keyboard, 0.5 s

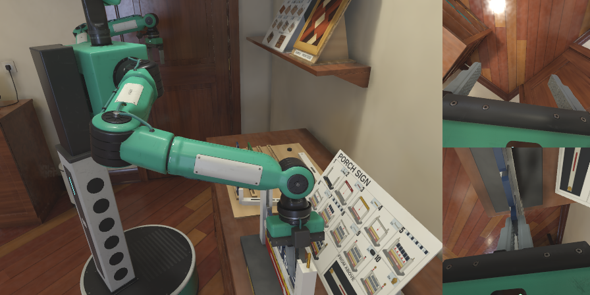R 135 525 450, 3 97 -24, 99 0 12, 7. L -377 271 1684, 0 100 0, -67 0 74, 110. Base. Camera 705, -2 44 90, 100 5 0

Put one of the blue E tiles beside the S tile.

R> a1 f12 x7
